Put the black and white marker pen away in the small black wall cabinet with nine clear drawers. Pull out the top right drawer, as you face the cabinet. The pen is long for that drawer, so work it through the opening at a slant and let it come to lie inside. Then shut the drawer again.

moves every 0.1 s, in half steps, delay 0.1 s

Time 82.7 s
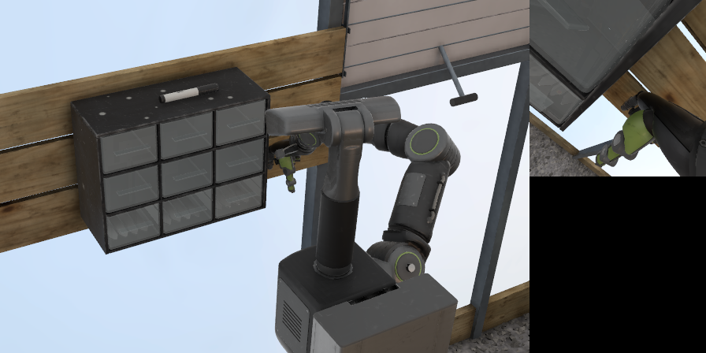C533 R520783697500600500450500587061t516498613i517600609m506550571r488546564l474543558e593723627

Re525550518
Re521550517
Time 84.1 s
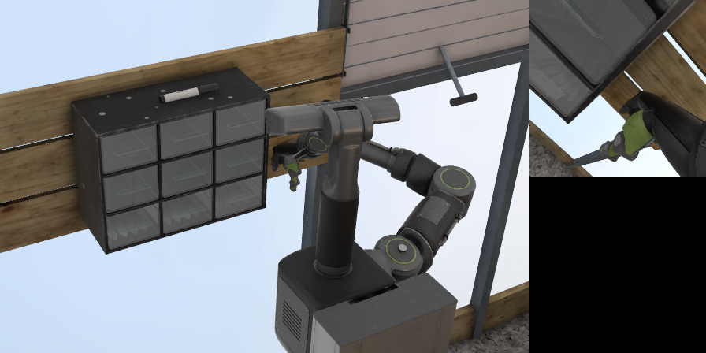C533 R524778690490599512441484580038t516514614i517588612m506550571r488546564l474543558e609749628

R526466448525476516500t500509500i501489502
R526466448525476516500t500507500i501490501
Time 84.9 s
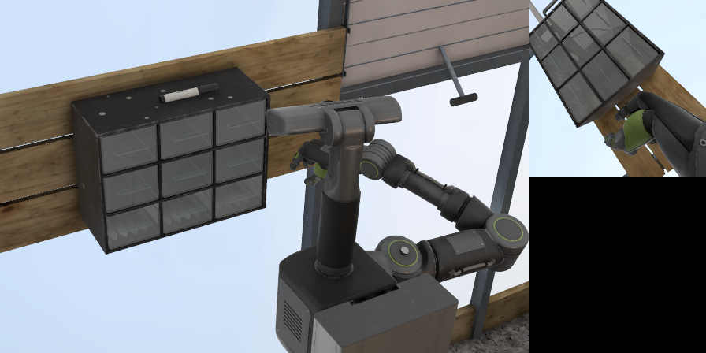C533 R530762672461584538429446545020t516525613i518573613m506550570r488546563l474543558e628760603

R477448475523476517500t500503500i500499500m500500501r500500501l500501500
R475446475525476516500m500500501r500500501
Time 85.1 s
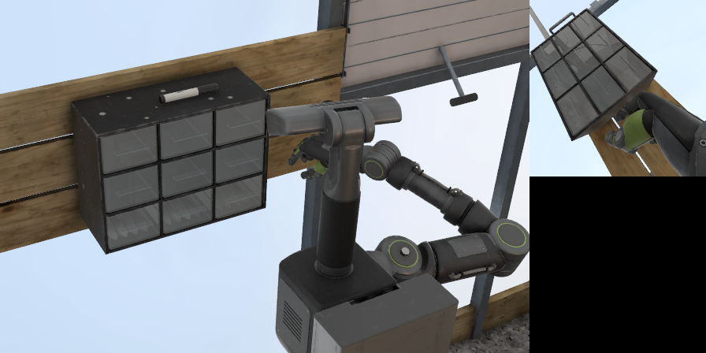C533 R528757670452578541429438534007t517534612i519566613m506550570r488546563l474544557e629761602

R475446475525476518500l500500501
R475446473525476518500
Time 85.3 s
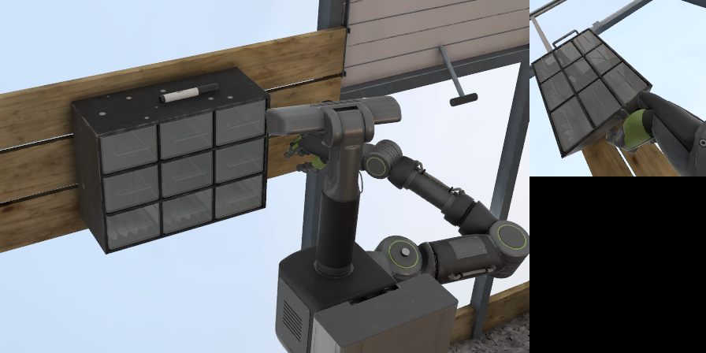C533 R525749667442568544432430519016t516529613i518572613m506550571r488546564l474544558e629761602

R473448476525476516500
R469448477527476516500
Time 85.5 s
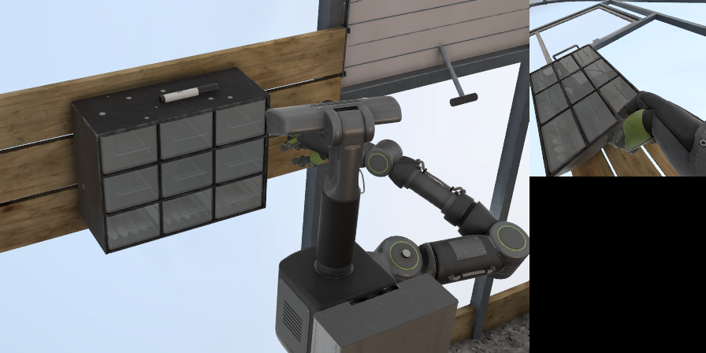C533 R522743664434560545435425506016t516529613i518572613m506550571r488546564l474544558e628762603

R464450480527476518500
R457456484525476518500
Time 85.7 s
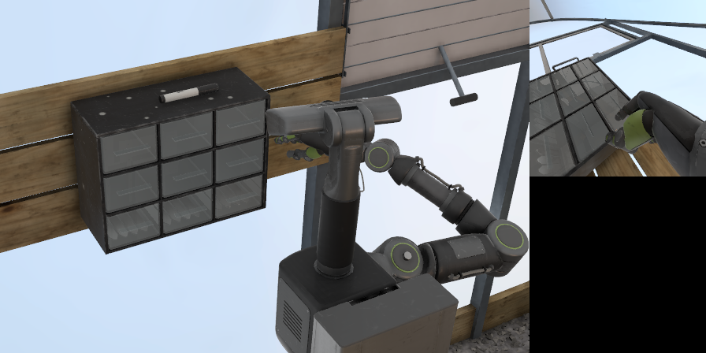C533 R519739663429554545438421496016t516528613i518572613m506550571r488546564l474544558e627762606

R454460489525476516500
R456466497522478515500
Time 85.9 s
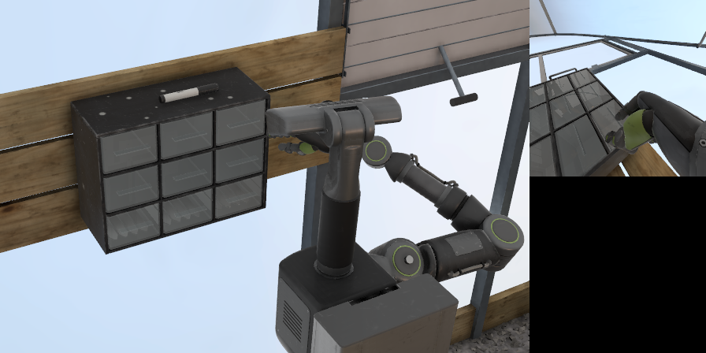C533 R513734661420544542445418481016t516528613i518572613m506550571r488546564l474544558e625760610

R463474507520482514500
R469484518515488511500
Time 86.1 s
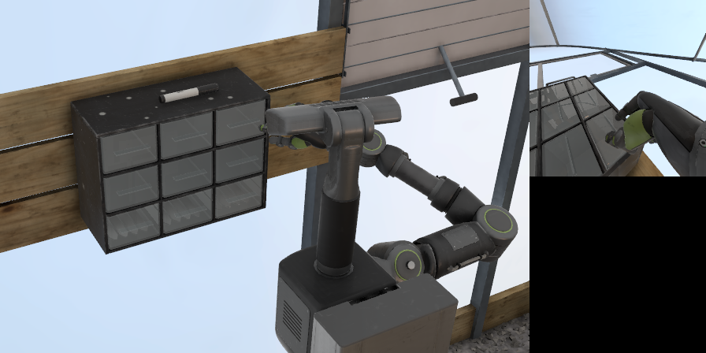C533 R509732663416538540450418473016t516528613i518572613m506550571r488546564l474544558e623757614

R477492524511492510500
R485498520508494506500
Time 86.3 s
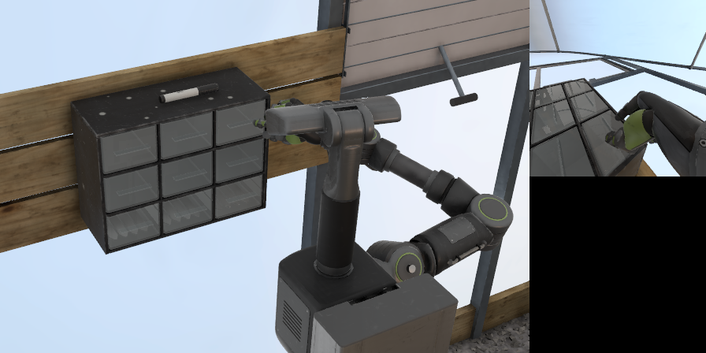C533 R507731666414534539453417469016t516528613i518572613m506550571r488546564l474544558e621752617

R489498513
R495498505
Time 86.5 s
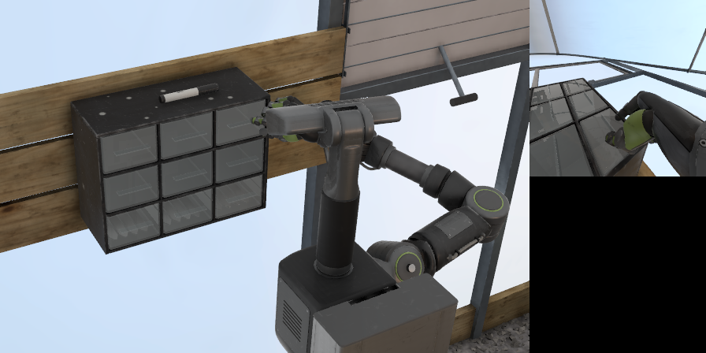C533 R506731667414533538454417467016t516528613i518572613m506550571r488546564l474544558e620750618

R498498500
hold
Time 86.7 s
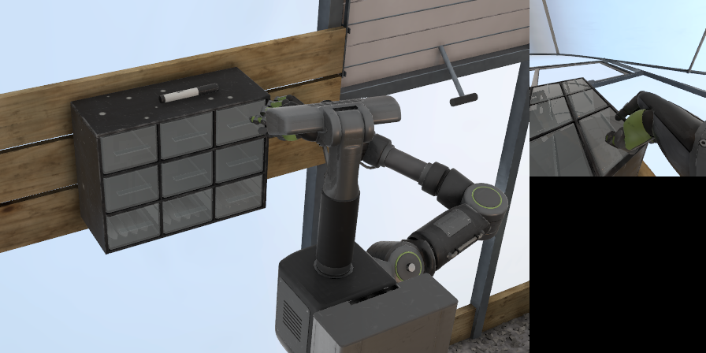C533 R506731667414533538454417467016t516528613i518572613m506550571r488546564l474544558e619750618

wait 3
R497498495
hold
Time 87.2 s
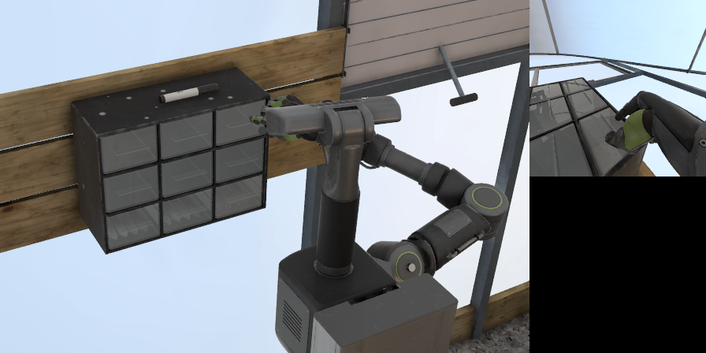C533 R506731667414533538454417468016t516528613i518572613m506550571r488546564l474544558e619750618

R497498497
hold
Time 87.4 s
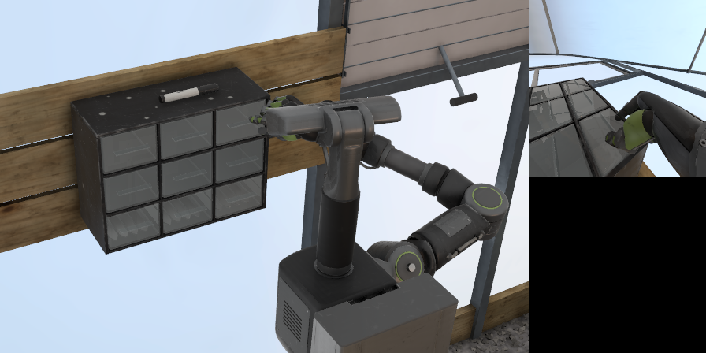C533 R506731667414533538454417467016t516528613i518572613m506550571r488546564l474544558e620750618

hold
R492502508500500502500t500505500i500496500
R487506516t500506500i501495500
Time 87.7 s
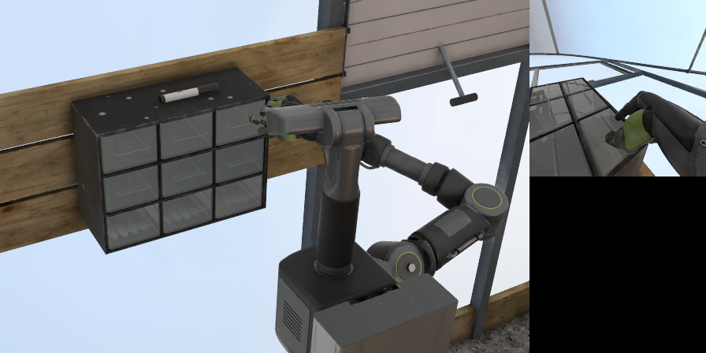C533 R506731667414533538454417467016t516529613i518572613m506550571r488546564l474544558e619749618

R486504518t500506500
R489502513t500505500i501496500
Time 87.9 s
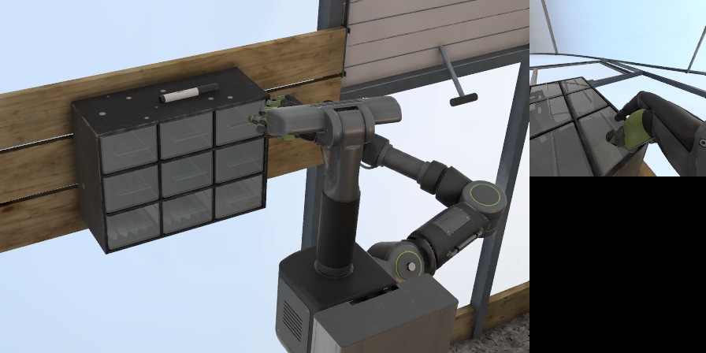C533 R504732670413532538455417467009t516533613i519568613m506550571r488546564l474544558e618747620

Rt500505500i500495499
R498498500t500505500i500495499
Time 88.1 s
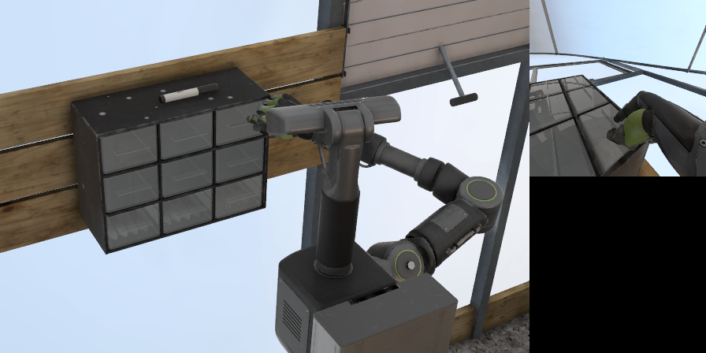C533 R504732670413532538455417467005t516536614i519566613m506550571r488546564l474544558e617747620

Rt500506500i500502500
Rt500506500
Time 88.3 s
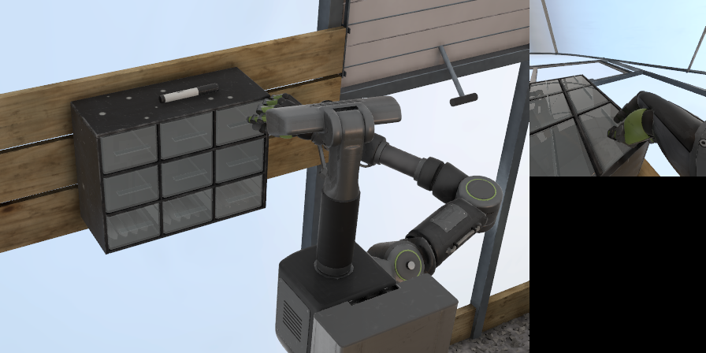C533 R504732670413532538455417467002t517539614i519565612m506550571r488546564l474544558e617747620

R498500499t499506499i499505500
Rt499505499i499504501
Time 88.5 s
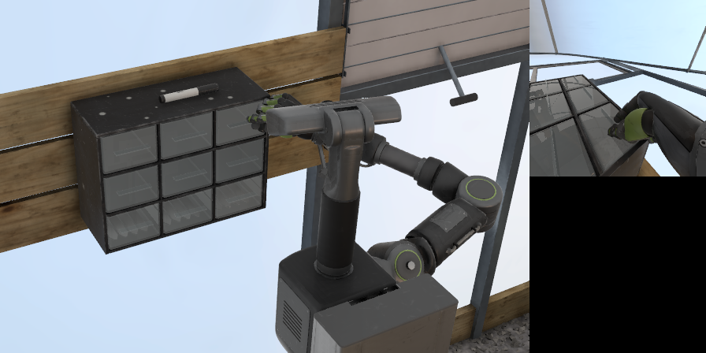C533 R504732670413532538455417467001t517541614i519567613m506550571r488546564l474544558e617747620

Rt500508498i500496500m500500499r500500499l500500499
Rt502515494i502488498m500500497r500500498l500500498
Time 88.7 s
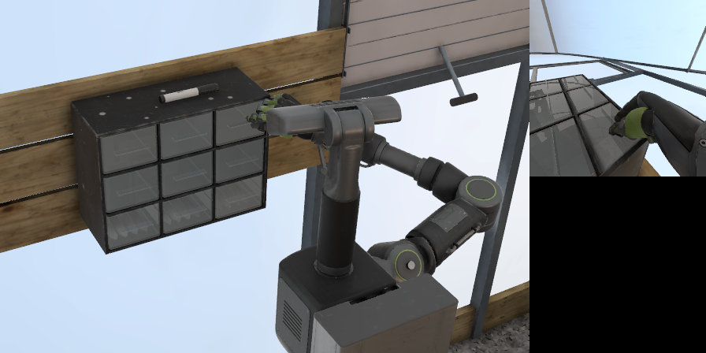C533 R504732670413532538455417467000t516543613i518570613m506550571r488546564l474544558e617747620

Rt503521491i503482496r500500497l501500498
Rm500500497l501500498
